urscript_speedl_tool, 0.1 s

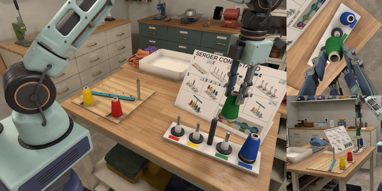R 288 339 520, -1 100 0, 27 0 -96, 40. Base. Camera 597, -1 54 84, 100 3 0

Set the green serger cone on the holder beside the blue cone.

speedl(in_tool([0.009, 0.042, 0.143, 0.01, 0.02, 0.02]), a=5)
rq_move(204)
set_base([0.000, 0.000, 0.00])
